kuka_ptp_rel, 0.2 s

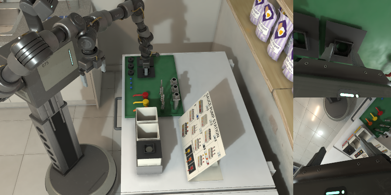R joints 136 -4 -88 112 -67 41 -144, 313 49 542, 0 0 -100, 0 100 0, 110. L joints 48 87 -123 87 -15 1 -50, 157 673 32, 0 0 -100, 62 -79 0, 53. Torso joints 939. Base. Camera 1050 -587 1434, -39 55 -74, 82 58 0

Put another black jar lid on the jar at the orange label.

R: PTP_REL {A1 0.00, A2 0.09, A3 0.02, A4 0.08, A5 0.00, A6 0.01, A7 0.01}
L: PTP_REL {A1 3.05, A2 3.54, A3 3.45, A4 5.70, A5 -6.50, A6 -3.09, A7 -0.76}
L: GRIP(46.7)
